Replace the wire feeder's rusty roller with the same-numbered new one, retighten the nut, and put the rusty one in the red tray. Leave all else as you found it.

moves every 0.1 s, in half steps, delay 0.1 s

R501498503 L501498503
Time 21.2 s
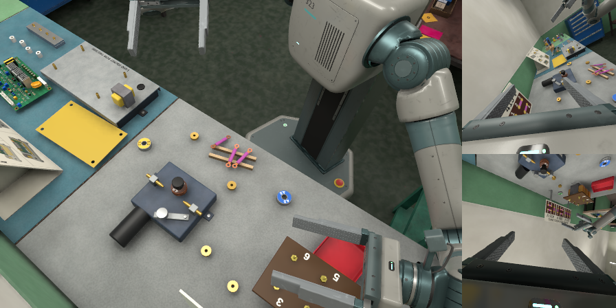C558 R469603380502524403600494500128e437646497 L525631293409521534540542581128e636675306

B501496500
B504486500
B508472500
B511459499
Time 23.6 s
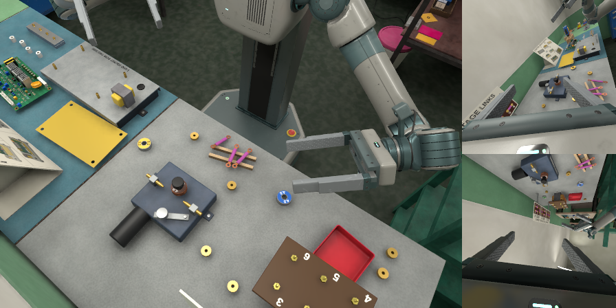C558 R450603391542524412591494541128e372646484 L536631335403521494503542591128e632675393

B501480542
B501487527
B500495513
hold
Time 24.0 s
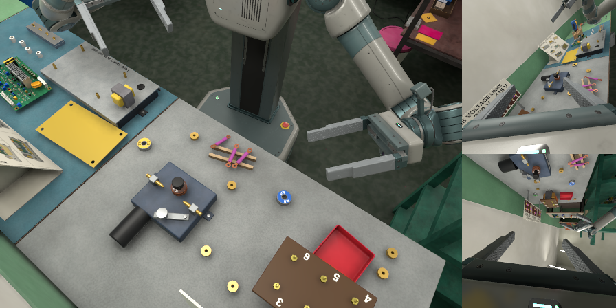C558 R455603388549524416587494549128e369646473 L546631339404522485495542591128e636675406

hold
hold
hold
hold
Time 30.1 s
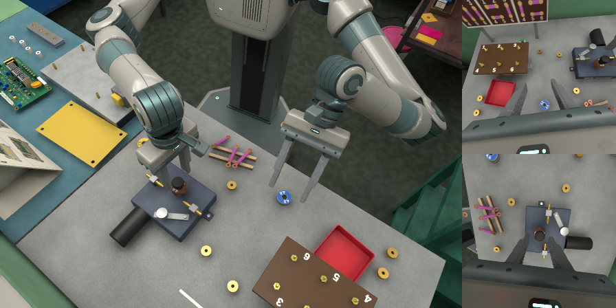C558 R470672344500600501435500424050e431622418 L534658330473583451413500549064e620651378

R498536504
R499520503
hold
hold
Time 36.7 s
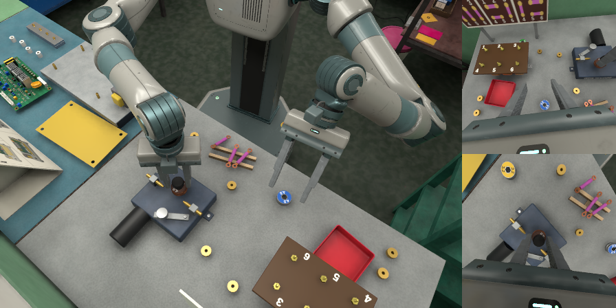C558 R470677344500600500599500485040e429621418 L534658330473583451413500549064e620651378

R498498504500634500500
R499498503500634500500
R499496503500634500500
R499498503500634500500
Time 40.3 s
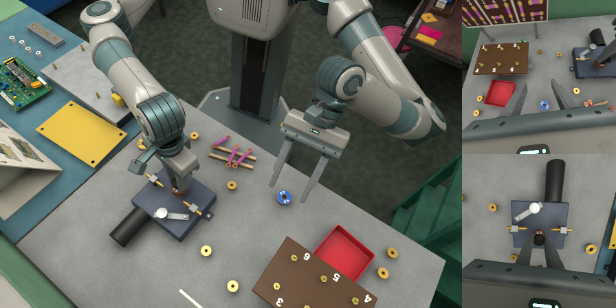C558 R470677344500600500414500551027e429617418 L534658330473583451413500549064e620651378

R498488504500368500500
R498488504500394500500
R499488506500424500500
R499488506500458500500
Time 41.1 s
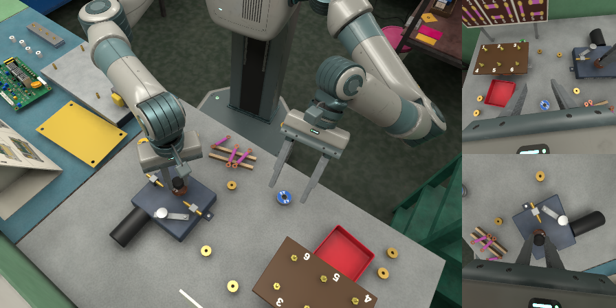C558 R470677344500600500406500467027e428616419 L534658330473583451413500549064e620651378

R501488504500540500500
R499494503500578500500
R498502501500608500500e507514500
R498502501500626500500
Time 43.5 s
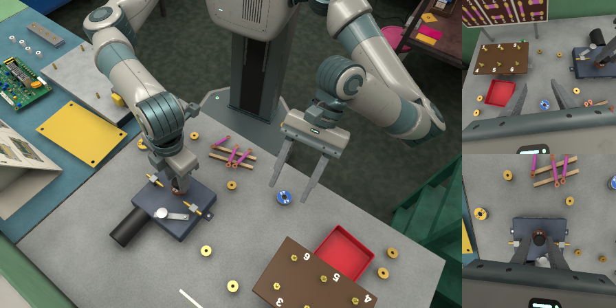C558 R470676344500600500557500418040e429621418 L534658330473582451413500549064e620651378

R499498503498634501500
R501498504498634501500
R499500503500630500500
R499500503500606500500
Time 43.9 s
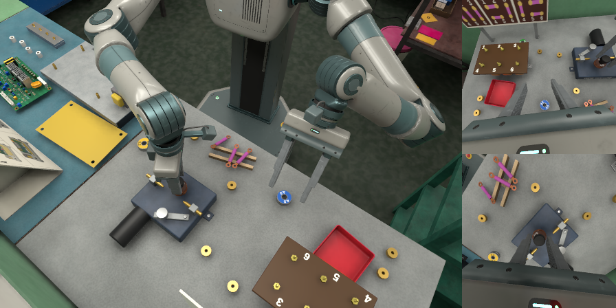C558 R470676344500600500477500403040e430623418 L534658330473582451413500549064e620651378

R499498503500572500460
R499498503500524500500
R499498503500480500500
R501496504500430500500
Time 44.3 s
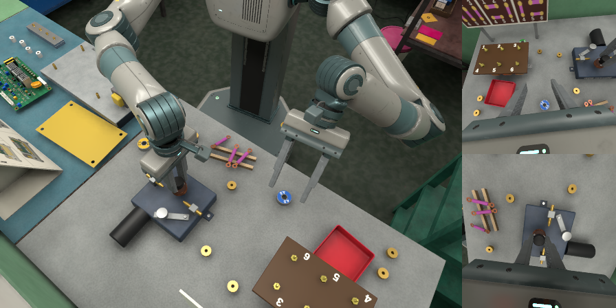C558 R470676344500600500445500416027e430623418 L534658330473583451413500549064e620651378

R501496504500394500500
R501496504500372500500
R501496504502366499500
R501496504502364499500
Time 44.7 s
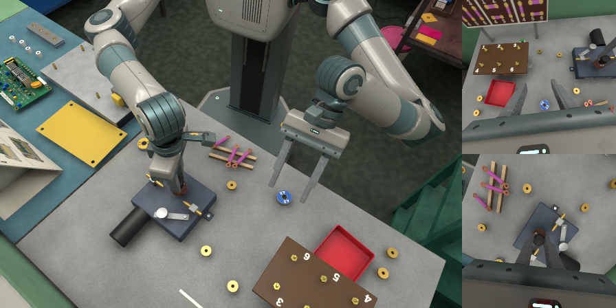C558 R470676344500600500512500401027e429621418 L534658330473583451413500549064e620651378

R502496506502364499500e506502501
R500494507502364499500
R500494507502364499500
R500494507502364499500
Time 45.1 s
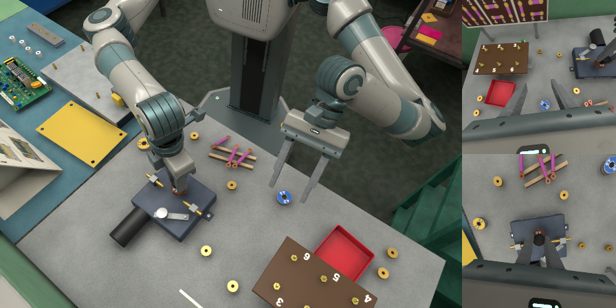C558 R470676344500600500575500434027e429621418 L534658330473583451413500549064e620651378

R500494507500364500500
R500494507500364500500
R500494507501364502500
R500492507501364502500
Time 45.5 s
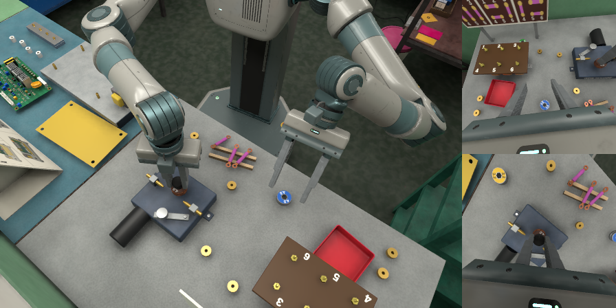C558 R470676344500600499599500511027e428619418 L534658330473583451413500549064e620651378

R500492507501364502500
R499492506501364502500
R497492507501364502500
R497492507501364502500
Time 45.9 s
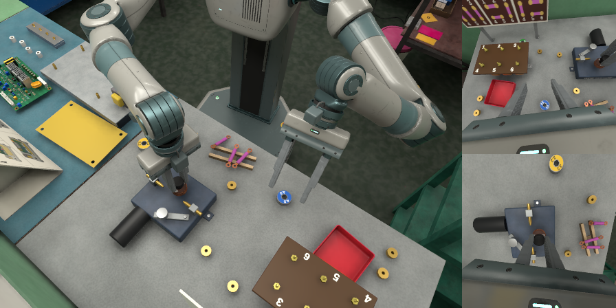C558 R470676344501600500559500581027e428618418 L534658330473583451413500549064e620651378

R497492507501364502500
R497492507500364500500
R497490507500364500500
R497490507500364500500
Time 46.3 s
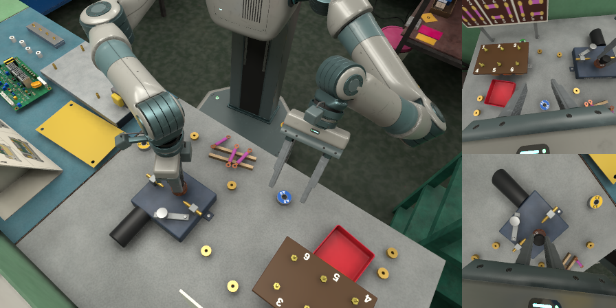C558 R470676344501600500480500598027e428617419 L534658330473583451413500549064e620651378

R499490506498364501500
R498490504498364501500
R498490504500364500500
R498490504500364500500
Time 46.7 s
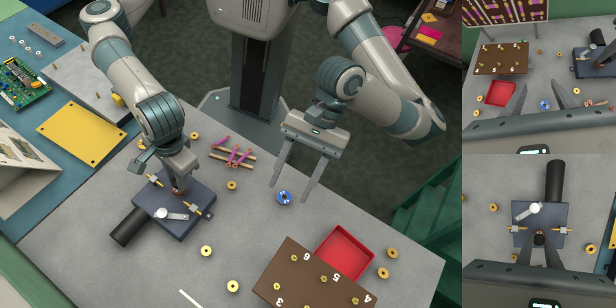C558 R470676344500600500414500551027e428616418 L534658330473583451413500549064e620651378

R498488504500368500500
R498488504500392500500
R499488506500424500500
R499488506500458500500
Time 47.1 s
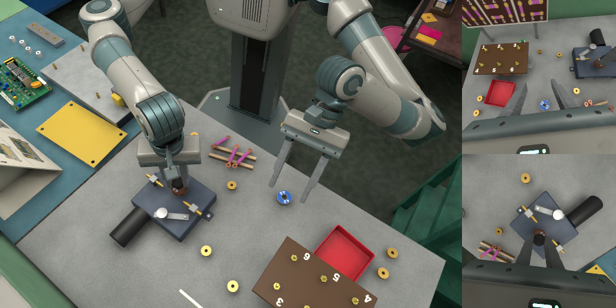C558 R470676344500600501402500479027e428615419 L534658330473583451413500549064e620651378

hold
hold
hold
R501488504500518500513e509504499
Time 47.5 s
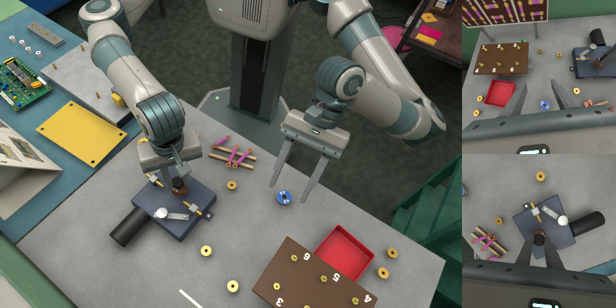C558 R470676344500600500406500466027e428615419 L534658330473583451413500549064e620651378

R501488504500540500500e509506499
R501490504500578500500
R501490504500608500500
R499490506500626500500
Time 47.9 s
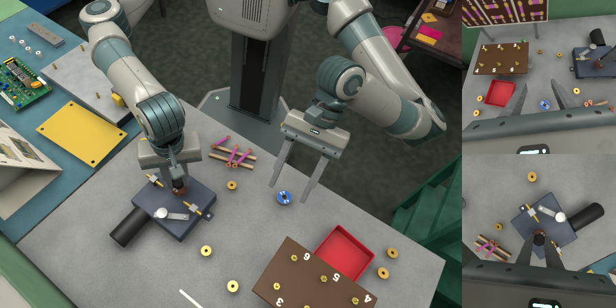C558 R470676344500600500400500496030e429616418 L534658330473583451413500549064e620651378

R498496504500632500500
R497502502500634500500
R498502501500634500500
R499500503500634500500
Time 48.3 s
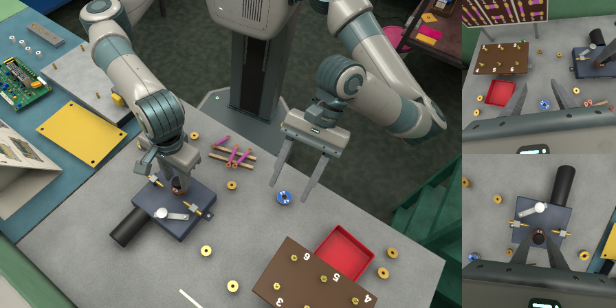C558 R470675344500600500429500570040e429616418 L534658330473583451413500549064e620651378

R501500504500632500500
R501498504498634501500
R499498503498634501500e506514498
R499498503498634501500
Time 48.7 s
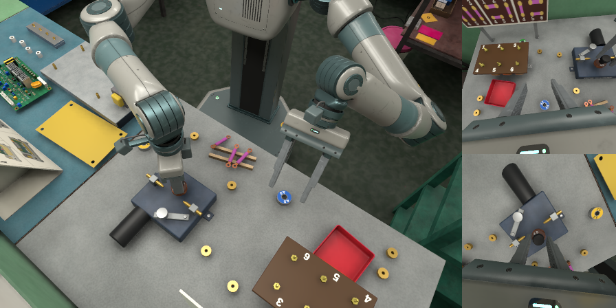C558 R470675344500600500513500599040e429617418 L534658330473583451413500549064e620651378

R499500503499632498500
R499498503499632498500
R498498504500634500500
R498498504500634500500
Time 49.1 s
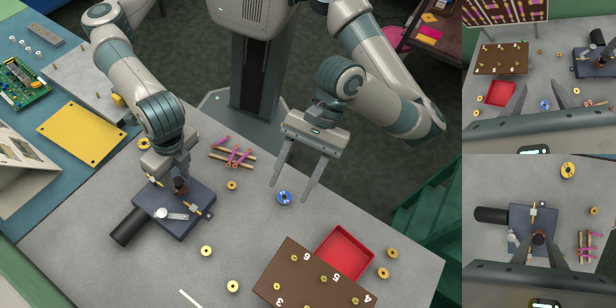C558 R470675344500600500582500558040e429619418 L534658330473583451413500549064e620651378

R499498503500634500500
R499498503500634500500
R499500503500634500500
R499500503500634500500
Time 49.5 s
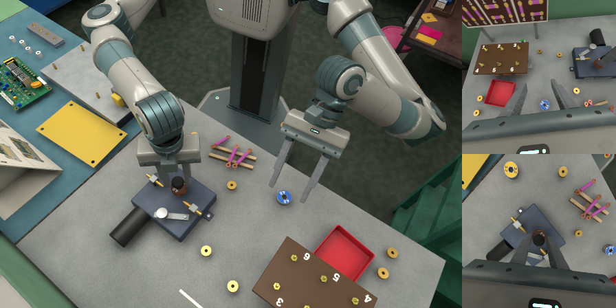C558 R470676344500600500599500489040e429619418 L534658330473583451413500549064e620651378

R499500503498634501500
R499498503498632501500
R498498504500632500500e509512496
R498498504500634500500
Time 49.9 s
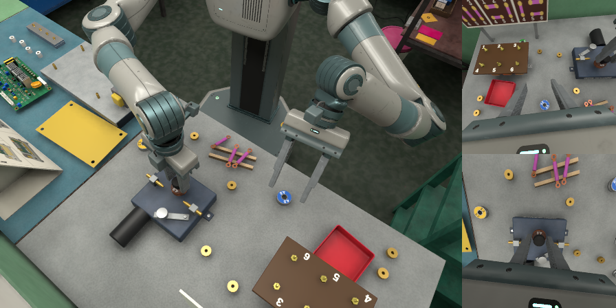C558 R470676344500600500551500414040e429621418 L534658330473583451413500549064e620651378

R499500503500634500500
R499498503500634500500
R501498504500628500500
R501498504500604500500
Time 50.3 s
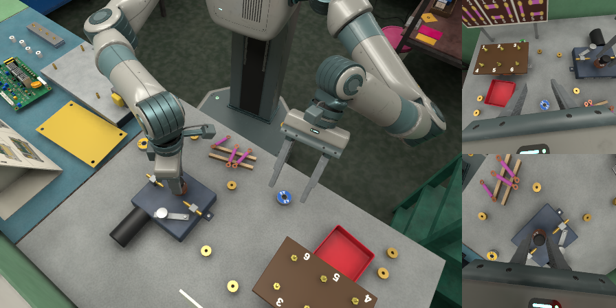C558 R470676344500600500481500402040e429622418 L534658330473583451413500549064e620651378

R499498503500572500460
R499498503500524500500
R499498503500480500500
R501498504500430500500
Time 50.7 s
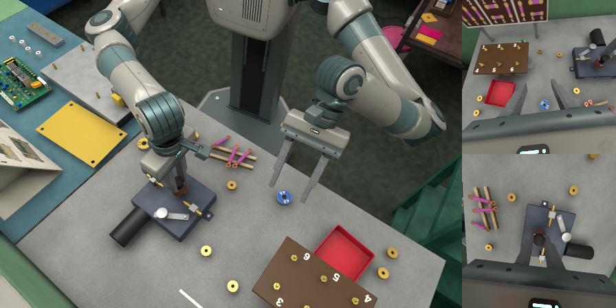C558 R470676344500600500449500414027e430623418 L534658330473583451413500549064e620651378

R501496504500394500500
R501496504500374500500
R501496504500366500500e504500499
R501496504500364500500
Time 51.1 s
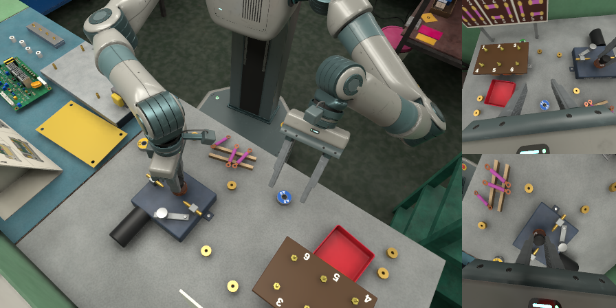C558 R470676344500600500515500401027e429621418 L534658330473583451413500549064e620651378

R502496506500364500500
R502496506500364500500
R499494506500364500500
R499494506502364499500
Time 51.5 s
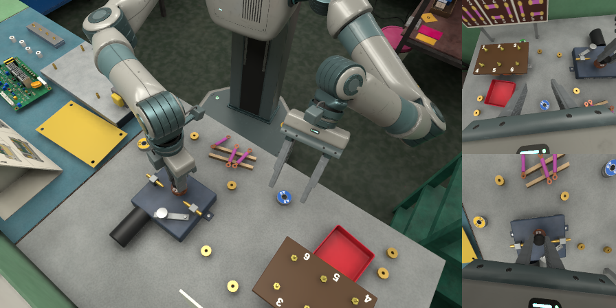C558 R470676344500600499577500436027e429620418 L534658330473583451413500549064e620651378

R500494507503364501500
R500496507503364501500
R500496507500364500500
R499496506502366499500
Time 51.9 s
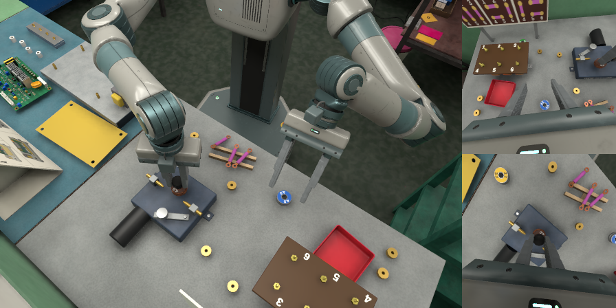C558 R470675344500600500599501513027e429619418 L534658330473583451413500549064e620651378

R499496506502366499500
R499496506503366501500
R499496506501364502500
R499494506500364500500
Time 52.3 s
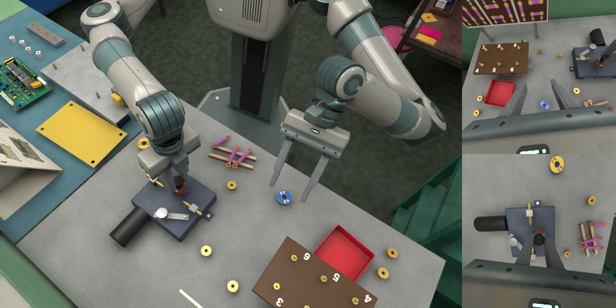C558 R470675344500600500549500587027e429617418 L534658330473583451413500549064e620651378

R499496506500364500500
R498496504502366499500
R498496504501366502500
R498496504501366502500
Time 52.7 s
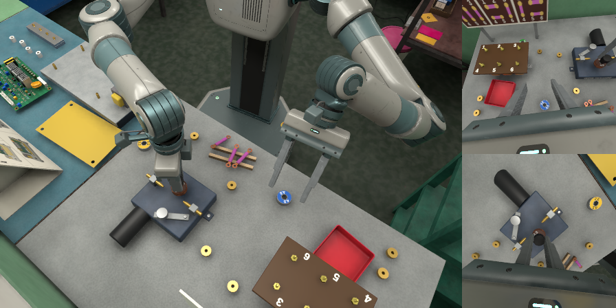C558 R470675344500600500468500595027e428616418 L534658330473583451413500549064e620651378

R499496506500366500500
R498496504500368500500
R498496504500368500500
R499496503500366500500
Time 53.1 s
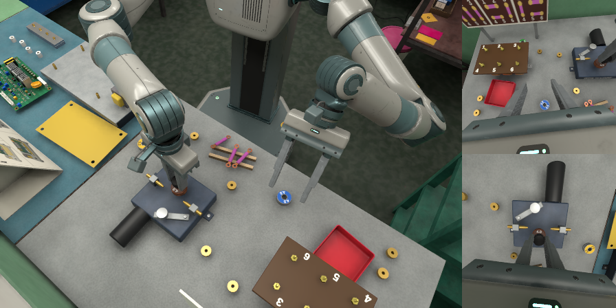C558 R470675344500600500414500550027e428615419 L534658330473583451413500549064e620651378

R499496503500370500500
R499496503500394500500
R499496503500426500500
R499496503500460500500
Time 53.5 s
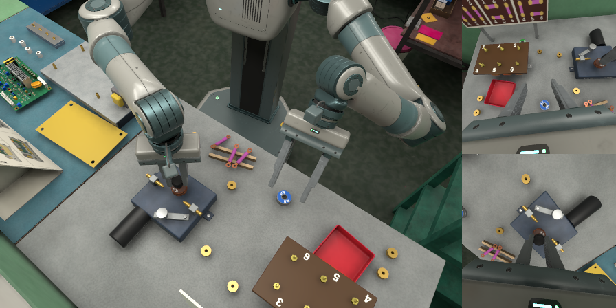C558 R470675344500600500402500479027e428615419 L534658330473583451413500549064e620651378

R499498503500482500500
hold
hold
hold
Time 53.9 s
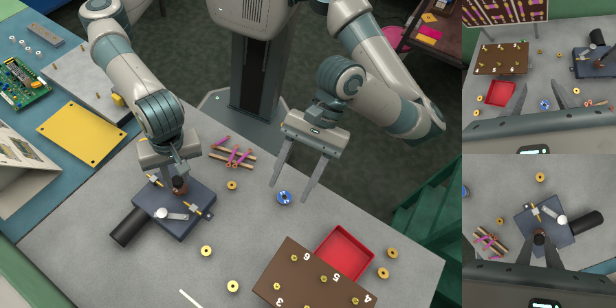C558 R470675344500600500406500467027e429615418 L534658330473583451413500549064e620651378

R499490503
R499482503
R499472503
R499468506e508490497 L497498502500500500489
R489468512500504500500e494494502 L485500506e494492495
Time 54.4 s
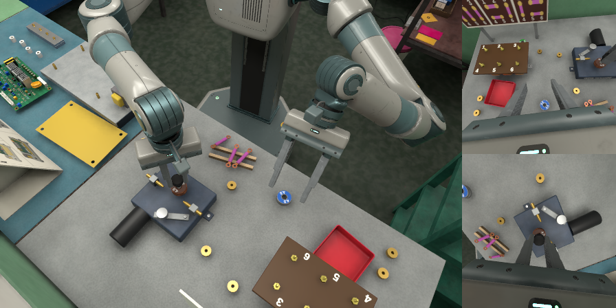C558 R470672344500600500405500467027e429613418 L534658330473583451413500549061e620651378

R479472522500506500500 L465504509500502500500e486486487
R457474540500512500500 L433508515498504501500e461494476
R438474558500518500500 L403512521498506501500e440492466
R418478574500522500500 L382518526498508501500e415504462
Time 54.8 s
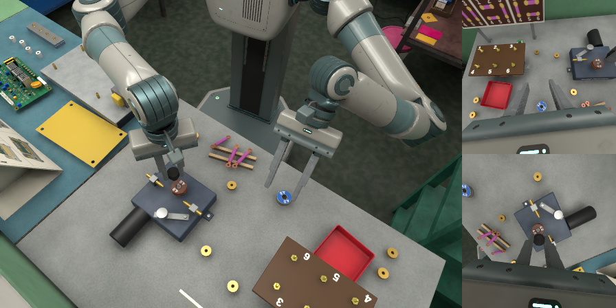C558 R465667348500600500404500472027e420612422 L527659331472582451413500550053e614649374

R410486584502524499500 L374518529498510501500e402512463
R405490588502524499500 L372520530498510501500
R405492588502524499500e395494570 L374520529497508502500e397510471
R406492589503524501500e400480577 L374522529497508502500e401498473
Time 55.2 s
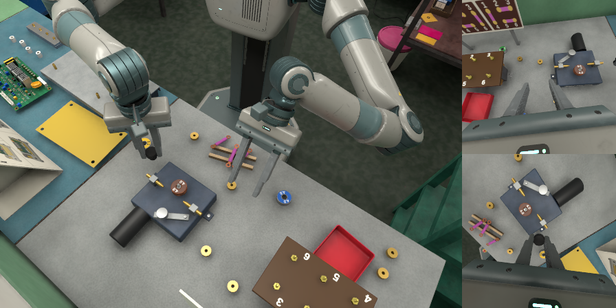C558 R449664362500600499401500486027e399612433 L504663336469582452416500555053e596651368

R406494589503524501500e407482579 L373520527497508502500e399498477
R409494587502524499500 L374520529498510501500
R414494579502522499500 L380522527498510501500
R432494564502518499500 L399530523
